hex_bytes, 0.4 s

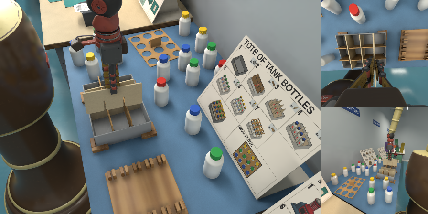R -147 578 594, -6 100 -2, 32 0 -95, 3. Base. Camera 777, 0 75 66, 100 0 0

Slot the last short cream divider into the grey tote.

8487E4856800800800FFD800800800
